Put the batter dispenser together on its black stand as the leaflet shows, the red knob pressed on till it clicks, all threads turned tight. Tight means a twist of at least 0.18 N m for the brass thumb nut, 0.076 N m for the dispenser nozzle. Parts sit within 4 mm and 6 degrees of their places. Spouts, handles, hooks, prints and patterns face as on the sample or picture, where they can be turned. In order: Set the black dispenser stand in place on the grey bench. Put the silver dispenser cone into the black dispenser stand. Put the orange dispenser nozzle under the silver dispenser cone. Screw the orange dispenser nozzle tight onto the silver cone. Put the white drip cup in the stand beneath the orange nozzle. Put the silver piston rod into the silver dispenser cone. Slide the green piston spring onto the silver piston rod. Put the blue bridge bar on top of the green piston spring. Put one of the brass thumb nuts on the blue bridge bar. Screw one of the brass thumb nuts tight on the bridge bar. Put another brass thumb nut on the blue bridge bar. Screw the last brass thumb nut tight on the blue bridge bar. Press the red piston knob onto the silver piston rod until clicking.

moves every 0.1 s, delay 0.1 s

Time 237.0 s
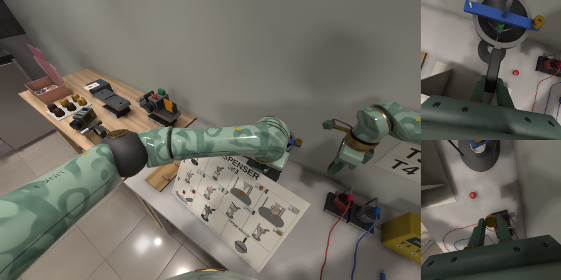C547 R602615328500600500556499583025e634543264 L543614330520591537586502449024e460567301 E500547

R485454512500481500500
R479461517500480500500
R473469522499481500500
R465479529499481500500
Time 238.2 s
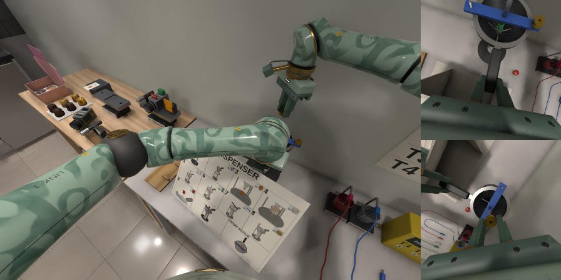C547 R557589365500600499473501596025e591532304 L543614330520591537586502449024e460566301 E500547

R478527518501482500500
R489538509501486500500
R498540503501490500500
R502527500
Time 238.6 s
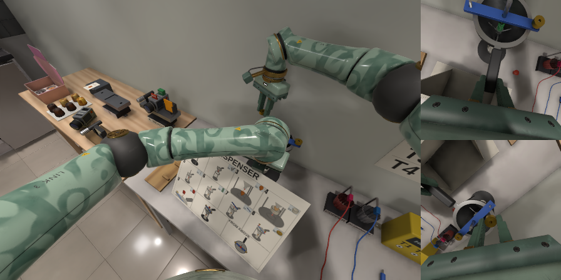C547 R549601372500600499451501587025e581540307 L543614330520591537586502449024e460566301 E500547

R501509500
hold
R500500499
hold
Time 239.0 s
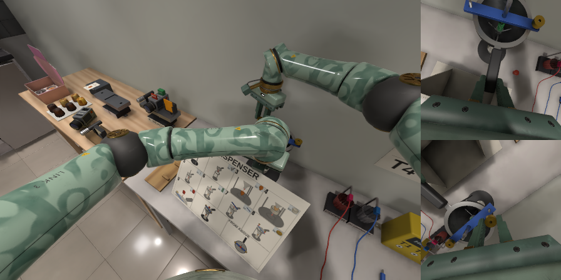C547 R549606372500600500448500586025e581541307 L543614330520591537586502449024e460566301 E500547

hold
R499501499
R498503498
R497504498
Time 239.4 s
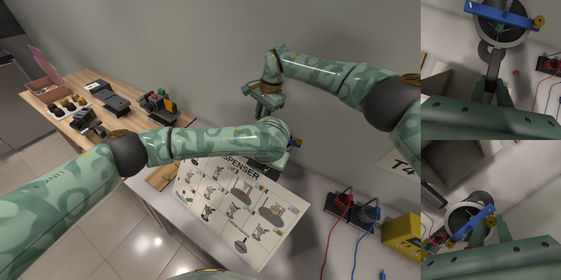C547 R549606372500600500449500586025e581542307 L543614330520591537586502449024e460566301 E500547

R497503498
R497503498
R498504498
R497504498
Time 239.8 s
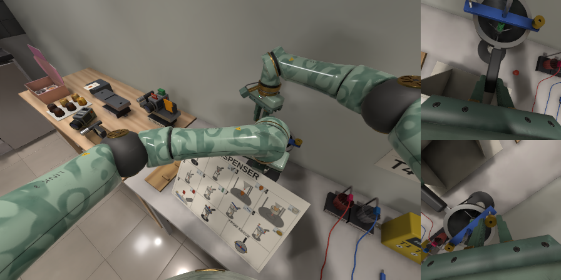C547 R547608371500600500449500586025e581543307 L543614330520591537586502449024e460566301 E500547

R497503498
R498504498
R500504499
R500504500
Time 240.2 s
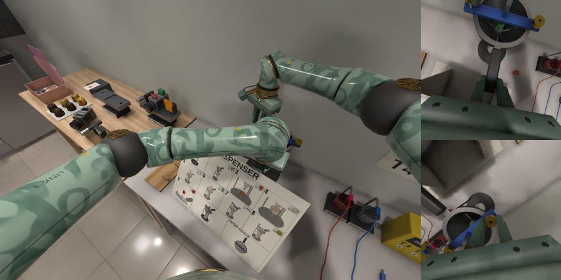C547 R547610370500600500449500586025e581544307 L543614330520591537586502449024e460566301 E500547

R500504500
R500505500
R500505500
hold
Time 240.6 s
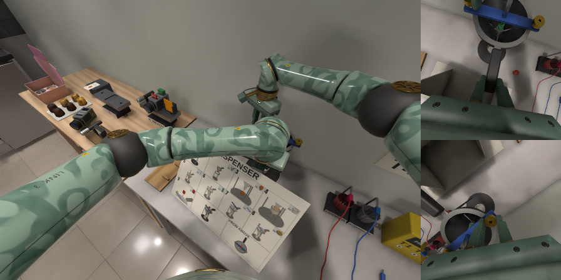C547 R547612370500600500449500586025e580545307 L543614330520591537586502449024e460566301 E500547

R500499500 L500500500500500500500
hold
hold
hold
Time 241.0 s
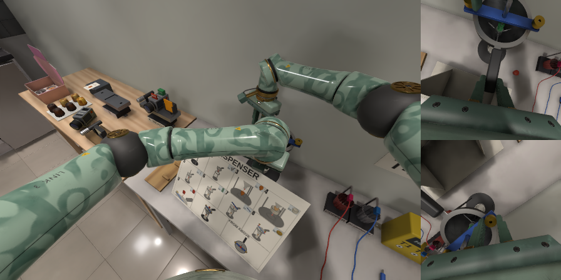C547 R547612370500600500449500586025e580545307 L543614330520591537586502449024e460566301 E500547

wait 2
R500499499500522500500
R500499499500545500500
R500499500500554500500
R500499500500554500500
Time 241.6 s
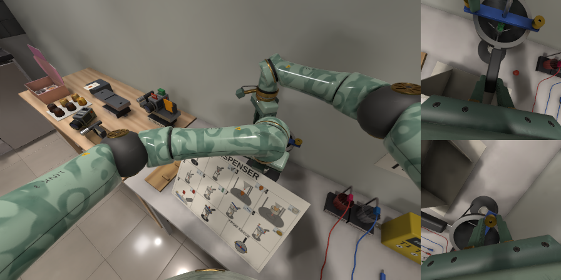C547 R547612370500600500500500600025e580546307 L543614330520591537586502449024e460566301 E500547

R500499500500554500500
R500499500500555500500
R500499500500555499500
R500499500500555499500
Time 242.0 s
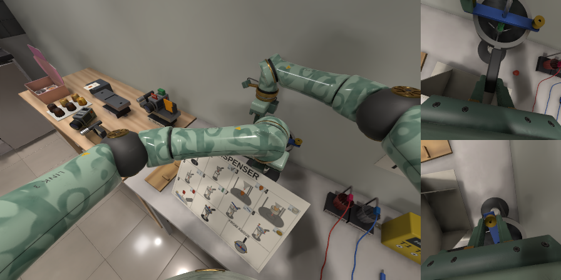C547 R547612370500600500573500568025e580547307 L543614330520591537586502449024e460566301 E500547

R500499500501555500500
R500499500501554500500e501507500
R501499500500554500500
R501499501500555500500
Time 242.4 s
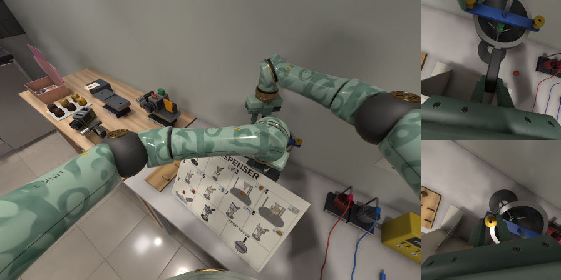C547 R546612370500600500600500493025e581549306 L543614330520591537586502448024e460566301 E500547

R501499501500555499500
R501499500501555499500
R501499500501556499500
R501499500500556500500
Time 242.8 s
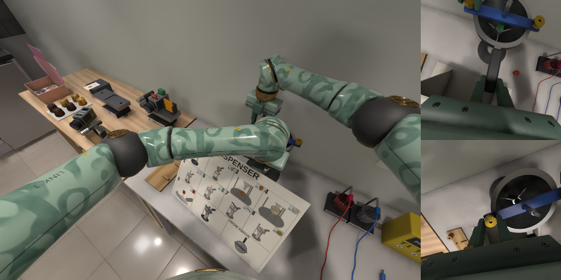C547 R546612370500600500562500422025e581551306 L543614330521590537585502448024e460566301 E500547

R501499500500555500500
R501499500500554500500e498509499
R501499500500555500500
R501499500500555499500
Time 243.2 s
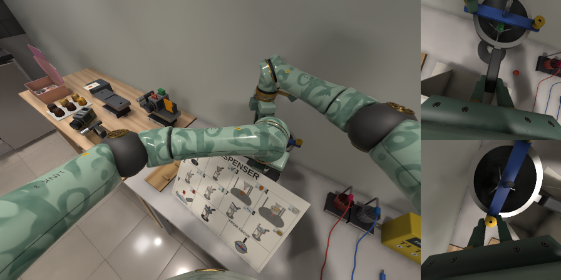C547 R546612370500600500485500401025e580555306 L543614330521591537585502448024e460566301 E500547

R501499499500556499500e500499500
R501499499500555500500
R501499499500555500500
R500499499500552500510
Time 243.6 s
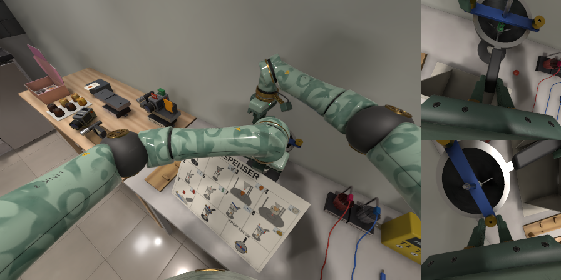C547 R547612370500600500417500444025e580556305 L543614330521590537585502448024e460566301 E500547

R500500499500532500509
R500500499500508500500
R500500500500479500500
R500500500500457500500
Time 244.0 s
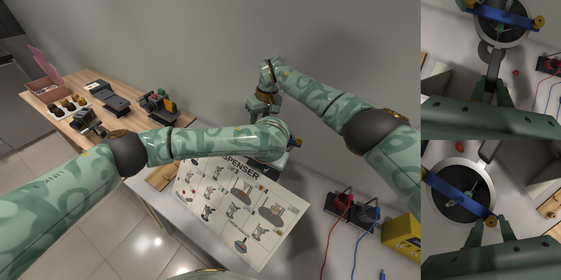C547 R547612370500600500410500457034e580556305 L543614330520591537586502448024e460566301 E500547

R500500499500447500500
R499499499500445500500
R499499500500445500500
R500499500500446500500
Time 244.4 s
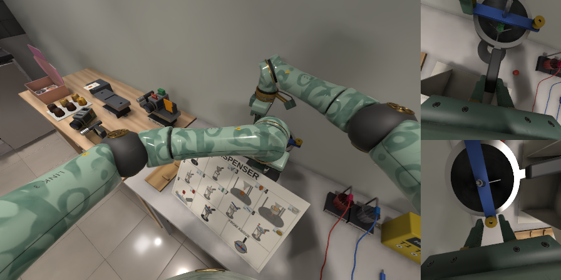C547 R547612370500600500468500405034e580553306 L543614330520591537586502448024e460566301 E500547

R500500500500446500500
R500499500500446500500
R500499499500446500500
R500499499500446500500
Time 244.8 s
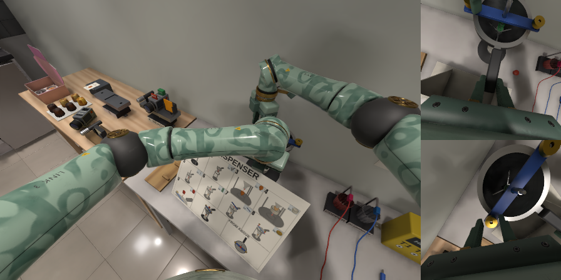C547 R547612370500600500547500412034e581550306 L543614330520591537586502448024e460566301 E500547

R500500500500446500500e500499500
R500500500500446500500
R499500500500447500500
R499499500500447500500
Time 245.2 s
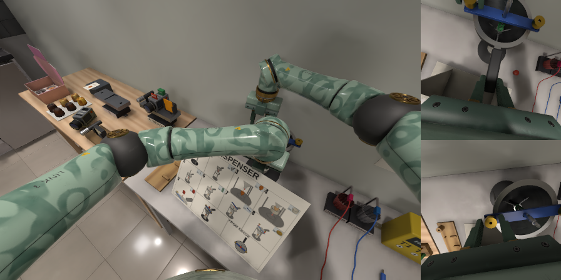C547 R547612370500600500596500474034e580549307 L543614330520591537586502448024e460566301 E500547

R500499499500446500500
R500499499500446500500
R500499500500446500500
R500499500500446500500
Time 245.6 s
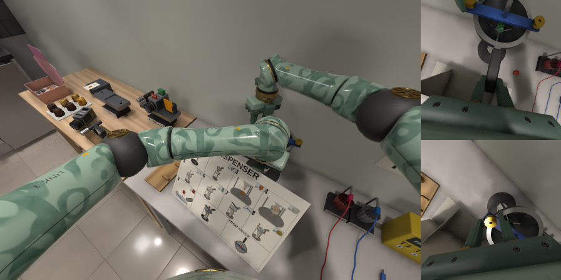C547 R547612370500600500585500552034e580547307 L543614330520591537586502448024e460566301 E500547

R500500500500446500500
R500500500500446500500
R499499500500446500500
R499499499500446500500
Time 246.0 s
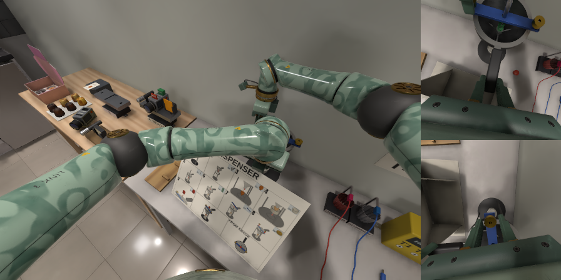C547 R547612370500600500521500598034e580545307 L543614330520591537586502448024e460566301 E500547

R500500499500446500500
R500500500499446500500
R500499500499446500500
R500499500500446500500
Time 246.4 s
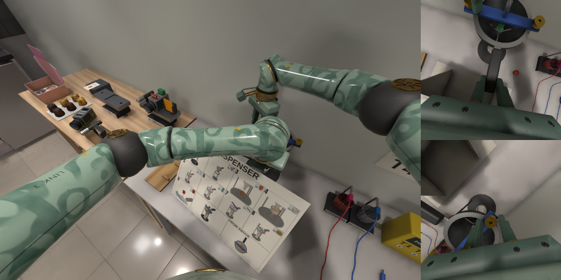C547 R547612370500600500443500582034e580543307 L543614330520591537586502448024e460566301 E500547

R500499499500446500500
R500499499500449500500
R500500500500468500500
hold
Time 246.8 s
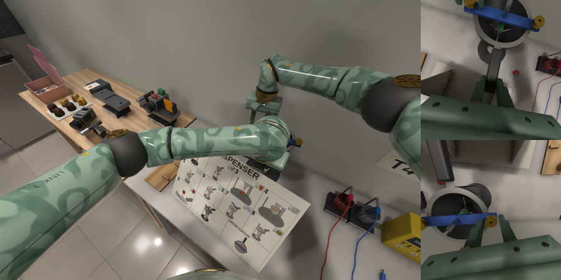C547 R547612370500600500404500528034e580542307 L543614330520591537586502448024e460566301 E500547

hold
R499499499500500500500
hold
R500499500500500500489
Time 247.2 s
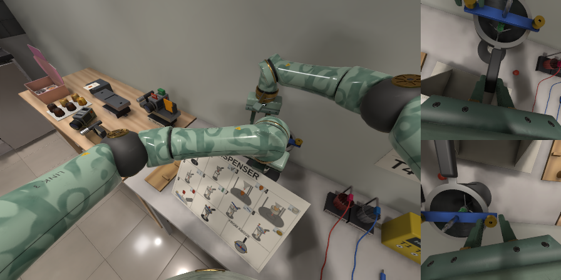C547 R547612370500600500404500527034e580542307 L543614330520591537586502448024e460566301 E500547

hold
hold
hold
R500500500500504500497
R500500500500523500500
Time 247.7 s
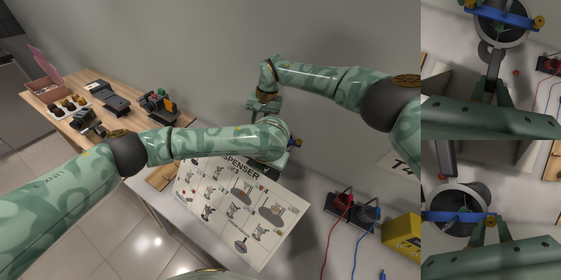C547 R547612370500600500404500528025e580542307 L543614330520591537586502448024e460566301 E500547

R500500500500543500500
R500500500500553500500e502505498
R500500500500554500500
R500500499500554500500
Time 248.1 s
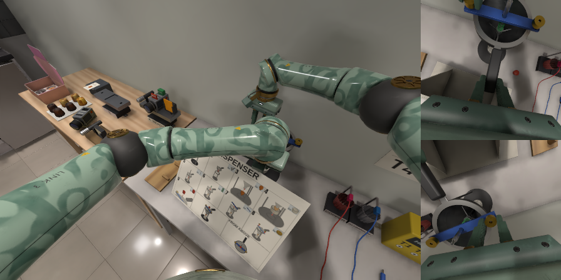C547 R547612370500600500439500580025e580544307 L543614330520591537586502448024e460566301 E500547

R500500499500554500500
R500500500500554500500
R500500500500554500500
R500500500500554500500
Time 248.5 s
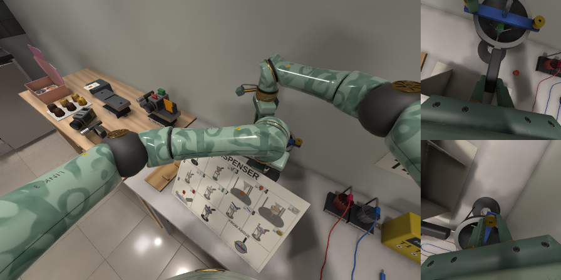C547 R547612370500600500516500599025e580545307 L543614330520591537586502448024e460566301 E500547

R500500500500554500500
R500500500500555500500e501507499
R500500500500554499500
R500500500500554499500
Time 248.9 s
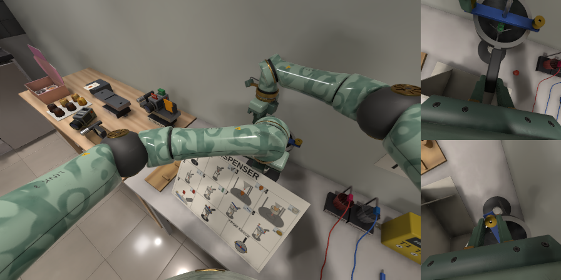C547 R547612370500600500583500556025e580547307 L543614330520591537586502448024e460566301 E500547

R500500500501554500500
R500500500501554500500
R500500500500554500500
R500499500500554500500
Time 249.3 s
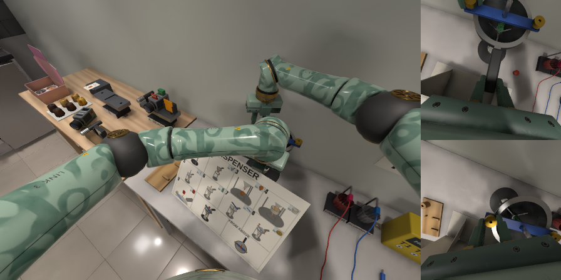C547 R546612370500600500598500478025e581549307 L543614330520591537586502448024e460566301 E500547

R500499500500555500500
R501499500500554500500
R501500500500554500500
R500499500500554499500e498507499
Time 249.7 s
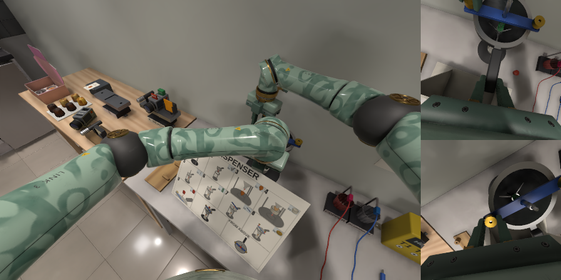C547 R547612370500600500550500414025e581551306 L543614330520591537585502448024e460566301 E500547

R500499500500554499500
R500499500500554500500
R500500500500554500500
R500499500500554500500
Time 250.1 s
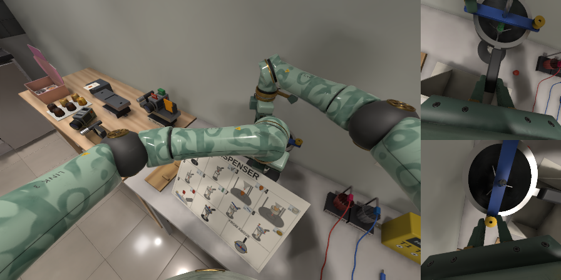C547 R547612370500600500471500404025e580553306 L543614330520591537585502448024e460566301 E500547

R500499499500554500500
R500499499500554500500
R500499499500550500509
R500500499500532500500
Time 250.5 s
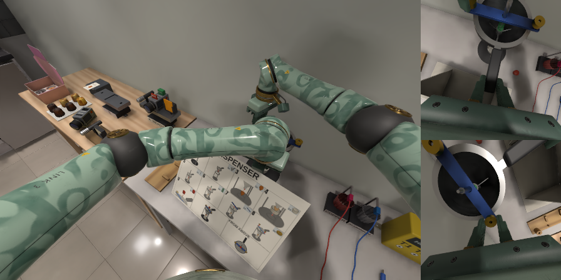C547 R547612370500600500411500454025e580556305 L543614330520591537586502448024e460566301 E500547

hold
hold
R500500500500496500500
R500500500500477500500
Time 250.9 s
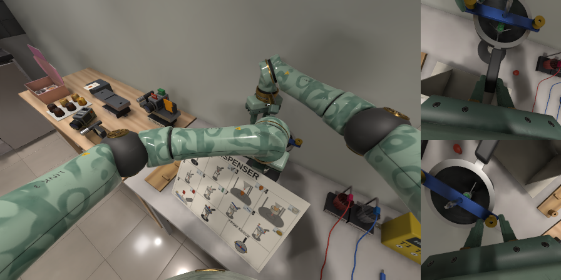C547 R547612370500600500404500471034e579556305 L543614330520591537586502448024e460566301 E500547

R500499499500457500500
R500499499500448500500
R499499500500446500500
R499499500501445500500e501497501
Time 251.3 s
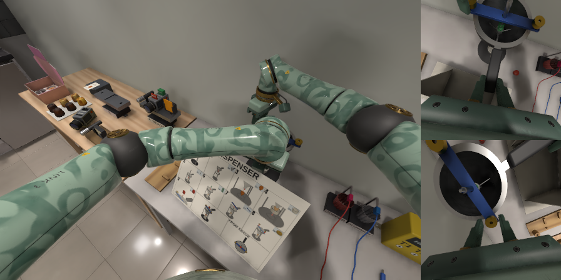C547 R547612370500600500439500421034e580553306 L543614330520591537586502448024e460566301 E500547

R499500499500446500500
R500500499500447500500
R500499500500447500500
R500499500500446500500
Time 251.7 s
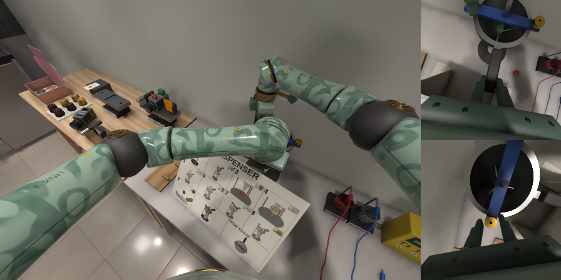C547 R547613370500600500516500401034e580552306 L543614330520591537586502448024e460566301 E500547

R500499500500446500500
R500499500500446500500
R500500500500447500500
R499500499500446500500
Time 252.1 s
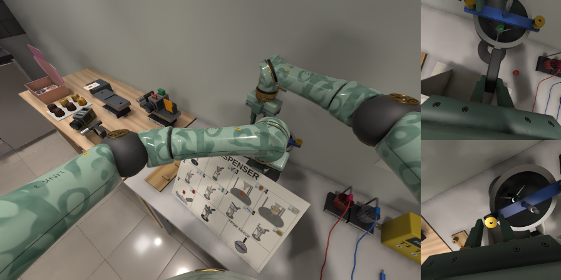C547 R547613370500600500583500444034e580549307 L543614330520591537586502448024e460566301 E500547

R500499499500445500500
R500499499500446500500
R500499500500447500500
R500499500500446500500
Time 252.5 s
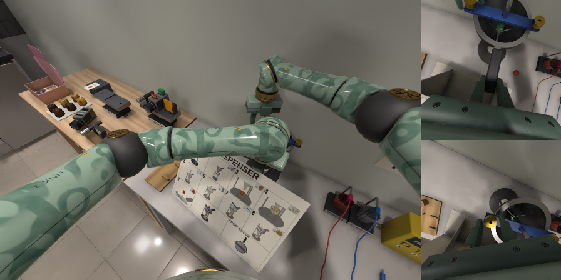C547 R547613370500600500597500522034e580547307 L543614330520591537586502448024e460566301 E500547

R500499500500446500500
R500500500500446500500
R500500500500447500500
R499499499500446500500e500500501
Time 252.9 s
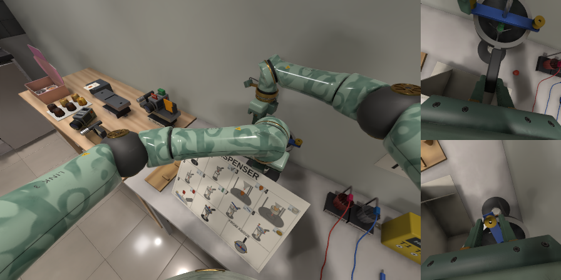C547 R547613370500600500551500586034e580545307 L543614330520591537586502448024e460566301 E500547

R499499499499445500500
R500500499499446500500
R500499500500446500500
R500499500500446500500
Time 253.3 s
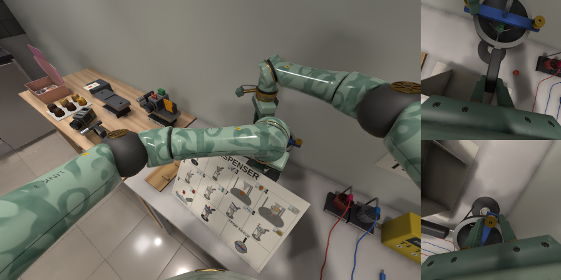C547 R547612370500600500472500596034e580544307 L543614330520591537586502448024e460566301 E500547

R500499500500446500500
R500500500500445500500
R500500499500450500500
R499499499500468500500
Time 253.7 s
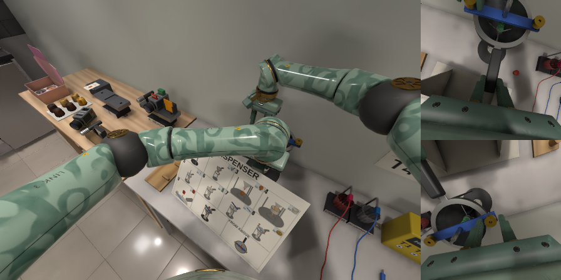C547 R547613370500600500411500546034e580543307 L543614330520591537586502448024e460566301 E500547

hold
hold
hold
R500500500500500500489
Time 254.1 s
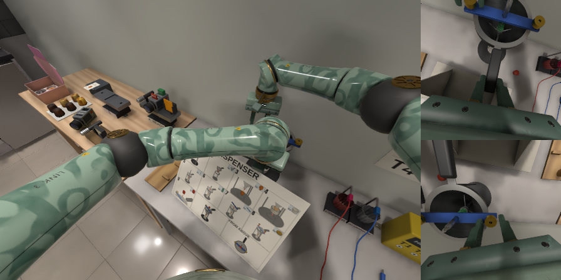C547 R547612370500600500404500529034e580542307 L543614330520591537586502448024e460566301 E500547

hold
R500500499500500500497
hold
R500500499500513500500
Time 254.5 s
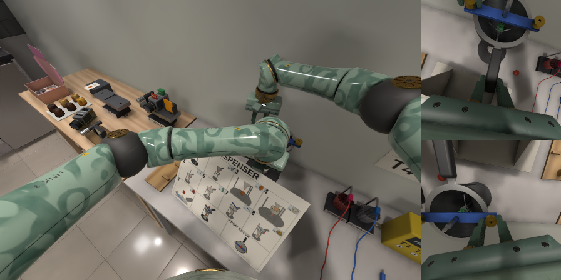C547 R547612370500600500404500529025e580542307 L543614330520591537586502448024e460566301 E500547

R500500499500534500500
R500500500500549500500
R500500500500554500500
R500500500500553500500
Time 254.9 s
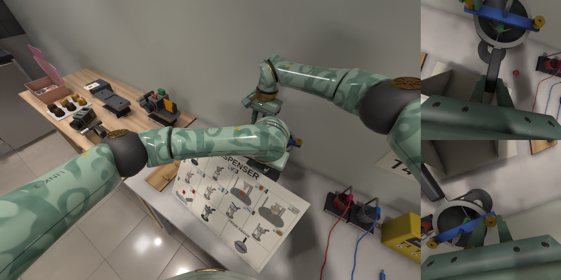C547 R547612370500600500441500581025e580543307 L543614330520591537586502448024e460566301 E500547

R500500500500553500500
R500500500500555500500
R500500500500554500500e501507499
R500500500500553500500
